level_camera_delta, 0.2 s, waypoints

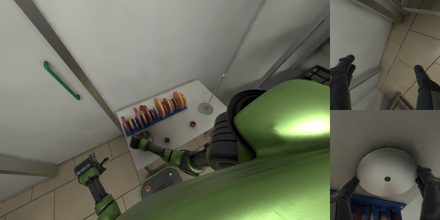R -167 901 307, -14 99 10, -59 0 -81, 116, tips 0 -63 146, 12 70 146, -12 71 146. L -485 879 138, -45 78 45, 54 63 -56, 126, tips 0 75 145, 12 -74 147, -12 -74 147. Base. Head -29 56. Camera 921, 0 83 56, 100 0 0

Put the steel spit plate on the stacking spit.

R499492500500500500485t500541499i500467504m500466504 L500500500 B500500500
